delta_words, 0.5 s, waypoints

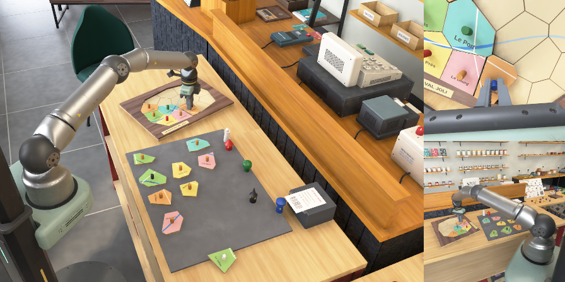R -82 1097 1524, 0 100 0, 29 0 96, 10. Base. Camera 1134, 1 65 76, 100 -1 0

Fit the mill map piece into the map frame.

R down 4 near 1 tipaway 0 close 10 B500500500
